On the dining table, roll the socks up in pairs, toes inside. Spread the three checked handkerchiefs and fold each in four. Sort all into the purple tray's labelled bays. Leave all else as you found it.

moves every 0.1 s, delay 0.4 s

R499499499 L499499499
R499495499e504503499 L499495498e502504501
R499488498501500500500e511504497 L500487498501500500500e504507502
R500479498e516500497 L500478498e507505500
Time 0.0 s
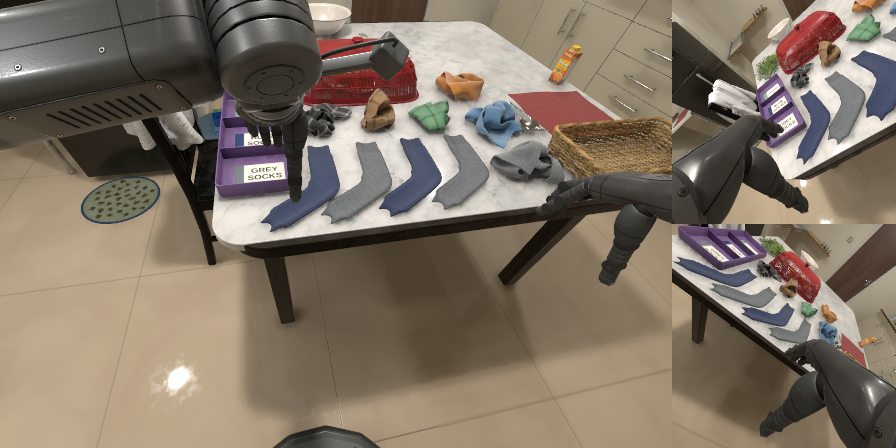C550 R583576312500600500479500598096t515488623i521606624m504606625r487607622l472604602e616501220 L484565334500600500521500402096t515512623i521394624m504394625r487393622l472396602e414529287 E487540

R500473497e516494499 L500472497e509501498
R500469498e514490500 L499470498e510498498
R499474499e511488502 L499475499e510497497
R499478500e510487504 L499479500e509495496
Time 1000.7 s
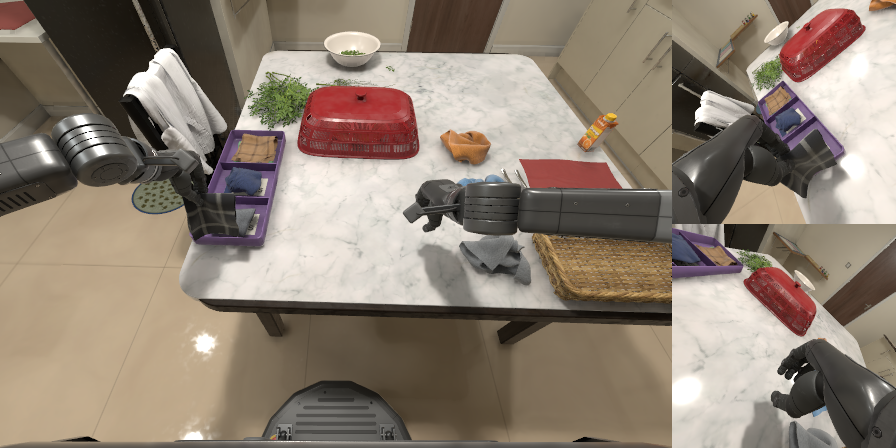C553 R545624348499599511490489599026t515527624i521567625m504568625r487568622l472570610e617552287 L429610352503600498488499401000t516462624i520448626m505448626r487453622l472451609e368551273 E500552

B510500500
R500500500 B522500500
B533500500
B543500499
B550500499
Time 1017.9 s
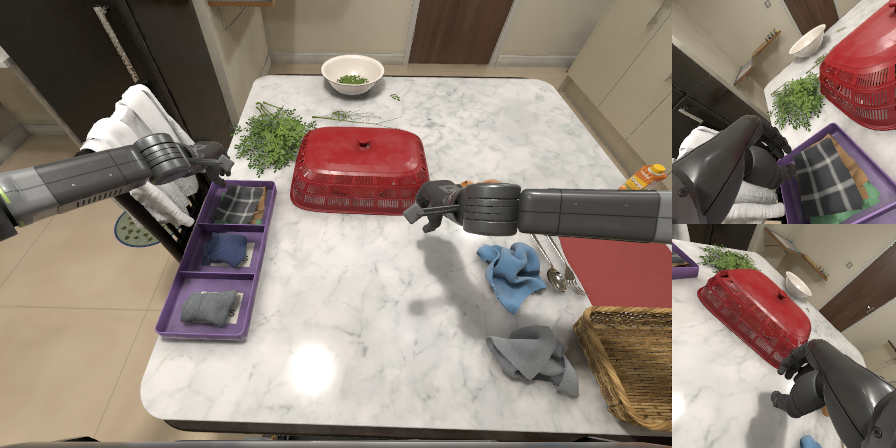C553 R545624348499599511490489599026t515527624i521567625m504568625r487568622l472570610e617553287 L428627384501599516493516402017t515469625i521437625m504437626r488436622l472434609e382561291 E500552

hold
hold
R501495497t500497500i500503500m500503500r500503500l500503500 L499493492t500502500i500497500m500497500r500498500l500498500
R502492495 L498488485
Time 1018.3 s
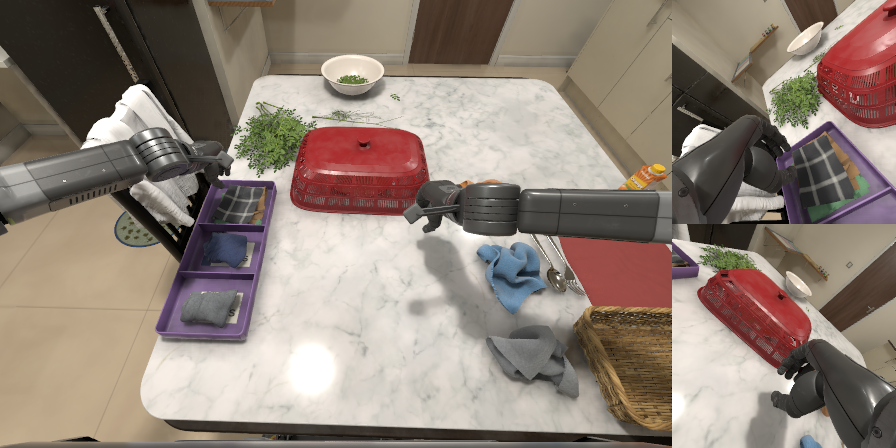C553 R545624348499599510490489599026t515527624i521567625m504568625r487568622l472570610e617553287 L429626382501599514493514401023t515472624i521434625m504434625r488433622l472431609e381559290 E500552

R503490494t500495500i500505500m500505500r500505500l500505500 L498485481t500506500i500494500m500494500r500494500l500494500
R503490494501500500500t500498500i500502500m500502500r500502500l500502500 L498487480t500502500i500498500m500498500r500498500l500498500
R503490495t500494500i500505500m500505500r500505500l500505500 L498487481501501500500t500506500i500494500m500494500r500494500l500494500
R503490495t500497500i500502500m500502500r500502500l500502500 L498487482t500502500i500498500m500498500r500498500l500498500
R503490495t500494500i500506500m500506500r500506500l500506500 L498487482t500507500i500494500m500494500r500493500l500493500
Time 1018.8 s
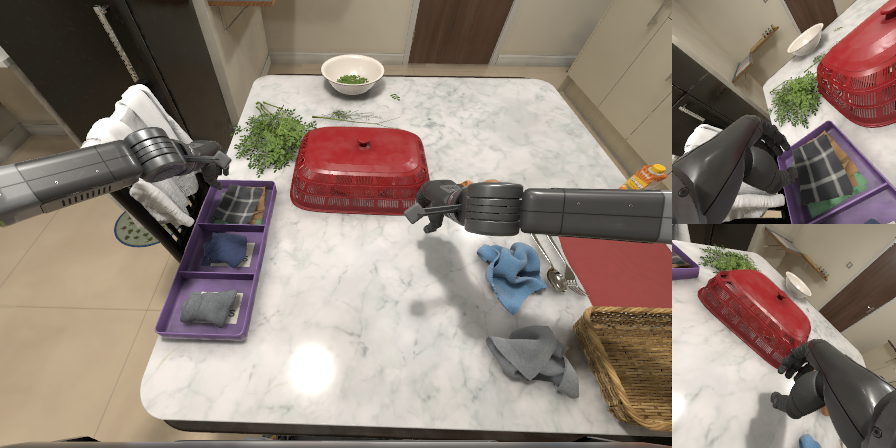C553 R546623347499599510490489599030t515525624i521569625m504570625r487570622l472572610e617552286 L429623379501599514493514401027t515474624i521432625m504432625r488432622l472430609e379558288 E500552

R503491494t500498500i500502500m500502500r500502500l500502500 L498487481t500502500i500499500m500499500r500499500l500498500
R503491494501500500500t500494500i500507500m500506500r500506500l500506500 L498487481t500507500i500494500m500494500r500494500l501494500
R503491494t500498500i500502500m500501500r500502500l500502500 L498488480t500502500i500499500m500499500r500499500l501499500
R503490494t501493500i500506500m500506500r500507500l501506499 L498489480500500500500t500507500i500494500m500494500r500494500l500494500e491493485
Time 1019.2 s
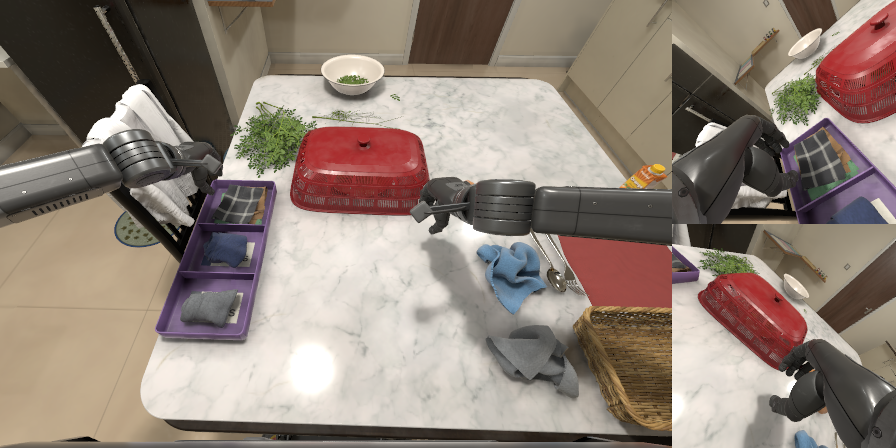C553 R547619346499599511490489599040t515519624i521574625m504575625r487575622l472577610e619551284 L428618372501599515492515401038t515479624i521426625m504426626r488426622l472424609e374556282 E500552

R504490494t501498500i500501500m500502500r500502500l501501499 L498489480t501501500i500498500m500499500r500499500l500499500e492492486
R504490494t500493500i500506500m500507500r500506500l500506500 L498489481501500500500t501506500i500493500m500493500r500494500l500494500
R504491494t500498500i500502500m500502500r500501500l500502500 L498489481t500502500i500498500m500498500r500498500l500499500
R504490495t500493500i500507500m500506500r500506500l500505499 L497489481t500507500i500494500m500493500r500493500l500494499
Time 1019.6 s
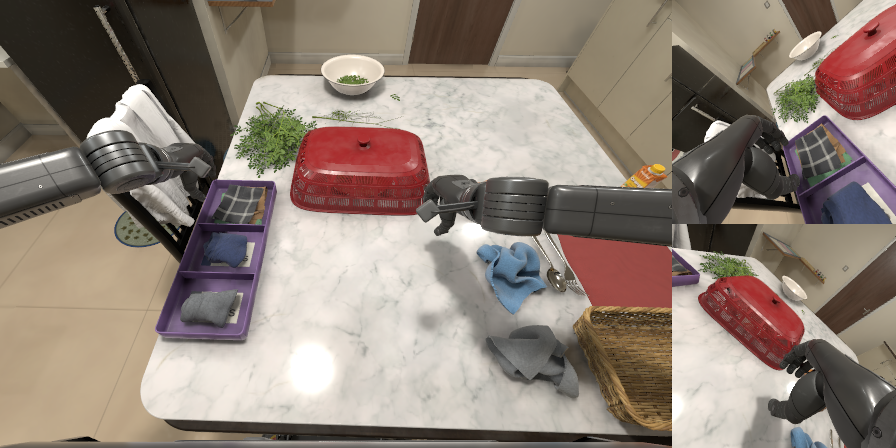C553 R548615343499599512490488599050t514515624i521580625m504579626r487580622l472582610e622549281 L427613363501599515492515401048t514485624i521422625m504422626r487421622l473419609e369554275 E500552

R503490495501500500500t500498500i500502500m500502500r500502500l500501500 L497490481t500502500i500498500m501498500r500498500l500499500
R504491494t500493500i500507500m500507500r500507500l500504499 L498490481t500507500i500493500m501493500r500493500l501497500
R505491494t500498500i500502500m500502500r500503500 L498490481t500503500i500497500m500498500r500497500l501500500
R504491494t500493500i500507500m500507500r500507500l500507497 L497490481t500508500i500493500m500493500r500493500l500494498
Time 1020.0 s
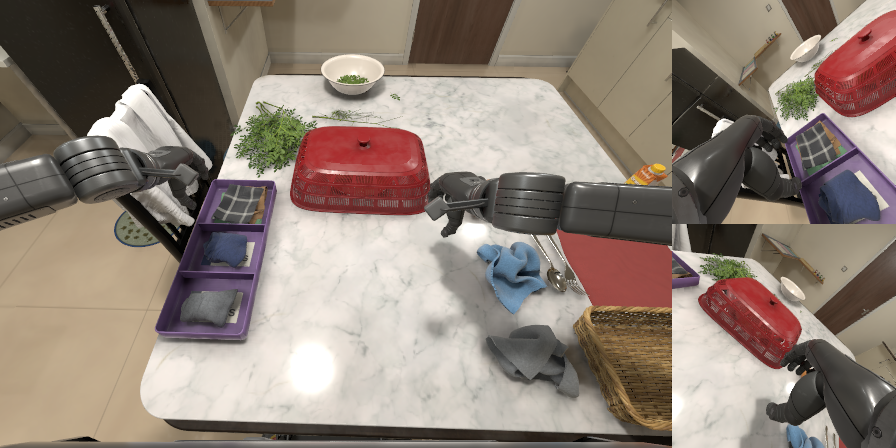C553 R550611341499599512490488599060t515509624i521584625m504585626r487585622l473587609e623548278 L426608356501599516492516402058t515489625i521417626m503417626r487416622l472414610e366552268 E500552

R504491495t500497500i500503500m500503500r500503500l500503499 L498490481t500503500i500497500m500497500r500497500l499495498
R505491495t500492500i500507500m500507500r500507500l500505498 L498491481t500508500i500493500m500492500r500493500l499492497
R505490494t500497500i500503500m500503500r500503500l500502499 L498491480501500500500t500504500i500497500m500496500r500496500l500496498
R505490494501500500500t500493500i500507500m500507500r500507500l500506497e505493491 L497491480t500508500i500492500m500492500r500492500l500494497
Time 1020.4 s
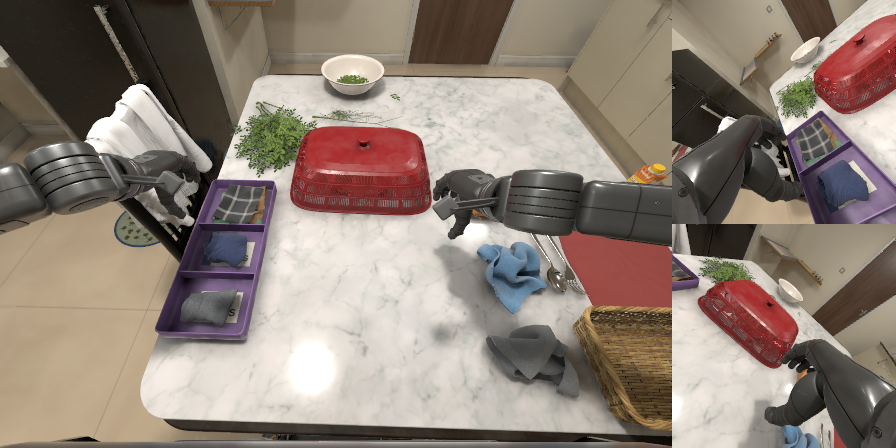C553 R551608339499599513490487599071t515504625i521590626m504590626r487591622l472591608e625547276 L425605349501599516492516402069t515495625i521411626m504411626r487410622l473411609e364551263 E500552

R505491494t500497500i500503500m500504500r500503500l500504498e503494492 L498492481t500504500i500496500m500496500r500496500l500497498
R505491494t500493499i500506499m500508500r500507500l500506497 L498492481t500507499i500493499m500492500r500492500l500495497
R505492495t500495498i500505498r500506500 L498493482t500505498i500496498m500494499r500494500
R503494497l500503498 L498495488t500504499l500498499
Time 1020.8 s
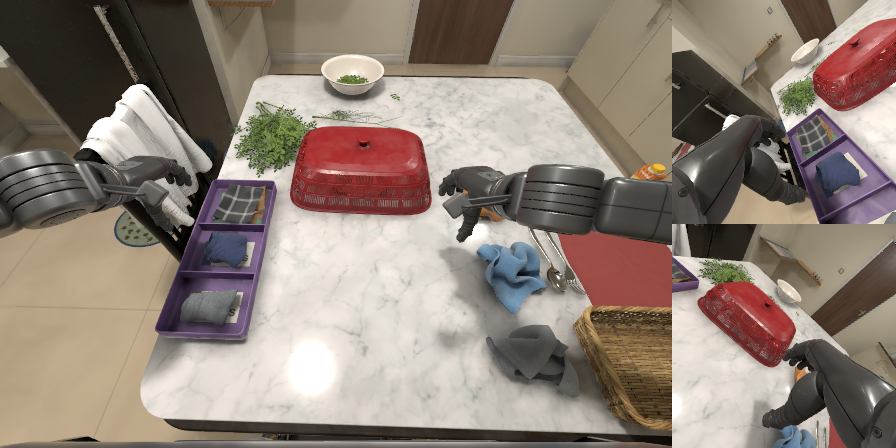C553 R553604337499599513490487599085t515497625i521597626m504597626r487597622l472597606e627545272 L423601340501598517492517402084t515503625i521404626m504404626r487403622l472403606e361550254 E500552

hold
Rt500499500i500503499 Lt500501500m500499500
hold
hold
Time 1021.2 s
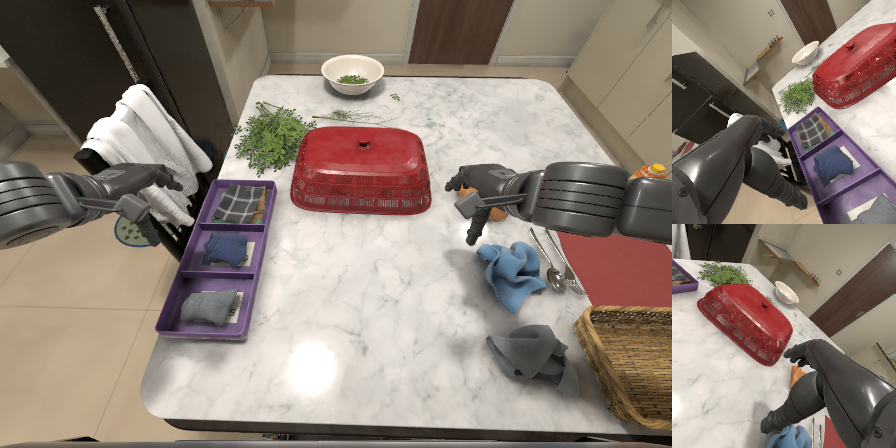C553 R555601335499599514490486599096t515490624i521605625m504605626r487605622l472603603e628544269 L422598333501598517492518402096t515510624i521399626m504396626r487395622l472398603e360550248 E500552

hold
hold
R501500501 L501500501
hold
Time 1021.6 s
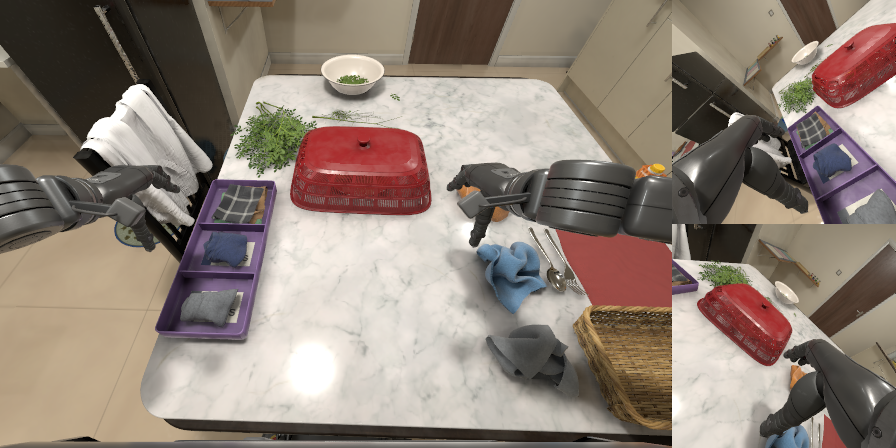C553 R555600335499599514490486599096t515488623i521604625m504606626r487607622l472604602e628544269 L422598332501598517492517402096t515512623i521399626m504394625r487394622l472398603e360549247 E500552

hold
hold
hold
hold
hold
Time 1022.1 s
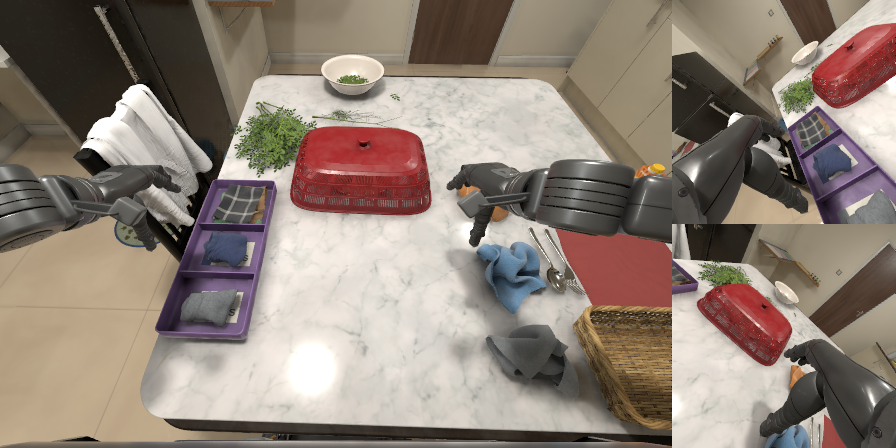C553 R555601335499599514490486599096t515488623i521604625m504606626r487607622l472604602e628544269 L422598332501599517492517402096t515512623i521399626m504393625r487394622l472398603e360550248 E500552

hold
hold
hold
hold
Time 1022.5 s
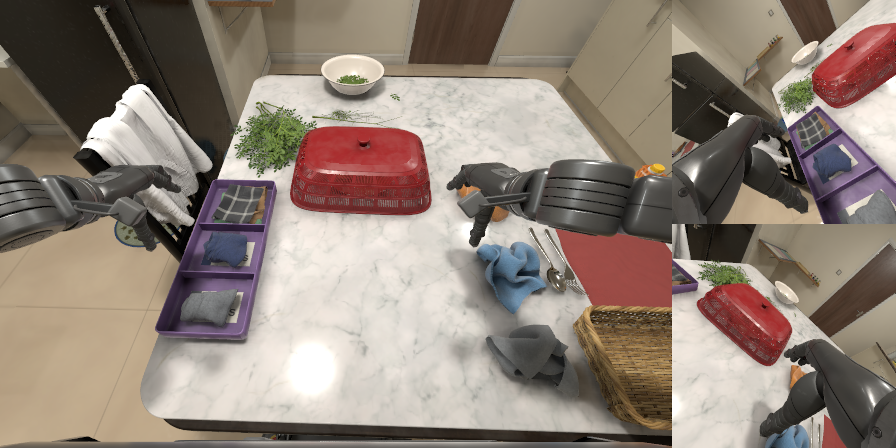C553 R555601335499599514490486599096t515488623i521604625m504606626r487607622l472604602e628544269 L422598332501599517492517402096t515512623i521399626m504393625r487394622l472398603e360550248 E500552

hold
hold
hold
hold
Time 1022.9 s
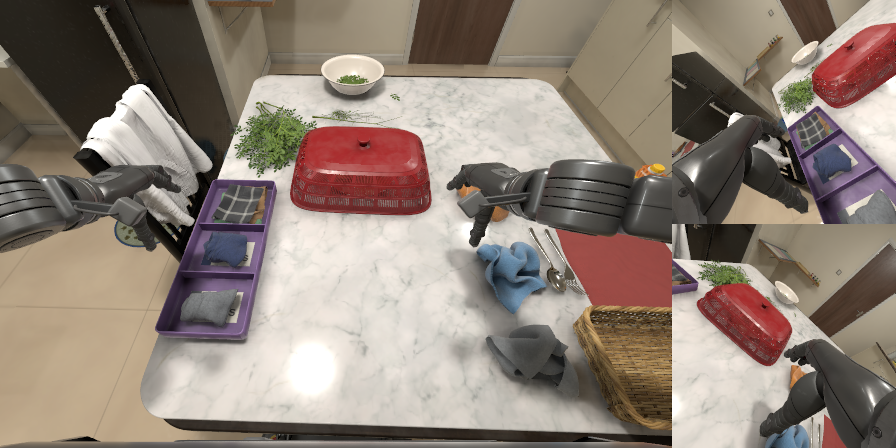C553 R555601335499599514490486599096t515488623i521604625m504606626r487607622l472604602e628544269 L422598332501599517492517402096t515512623i521399626m504393625r487394622l472398603e360550248 E500552

done
